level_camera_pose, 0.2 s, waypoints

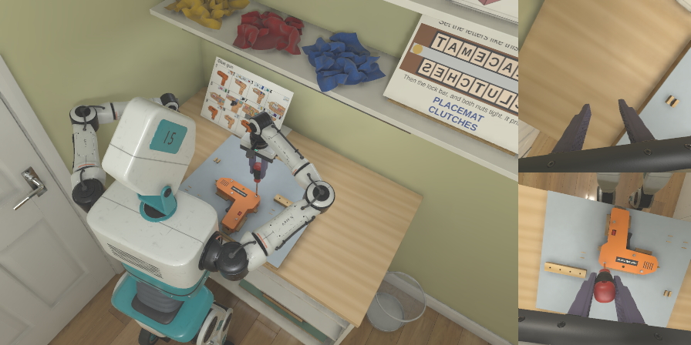R 42 1123 858, 0 100 -1, -86 0 51, 33. L -298 1251 1076, 0 100 0, 99 0 13, 55. Base. Camera 1342, 3 79 61, 100 -4 0
R511781465500600499414500551033 L425813519500600500599500513055 B500500500

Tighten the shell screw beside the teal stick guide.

R511781465500600499465500594022 L426813519500600500599500513055
